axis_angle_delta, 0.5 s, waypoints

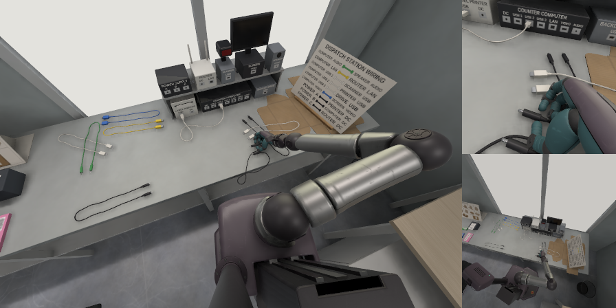R 460 -37 -1, -5 49 -87, 100 10 0, 8, tips 18 30 107, 18 64 108, 6 43 74, -10 40 66, -22 39 60. Base. Head -6 61. Camera 7 144 754, 48 -5 -87, -11 -99 0

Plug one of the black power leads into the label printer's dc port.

position: -0.1 0.5 -0.2; rotation: -0.57 0.02 -0.82 0.2; gripper: 0.9; thumb: 0.0 -0.1 0.0; index: 0.0 0.1 0.0; middle: 0.0 0.0 0.0; ring: 0.0 0.0 0.0; little: 0.0 0.0 0.0
base: 0.0 0.0 0.0
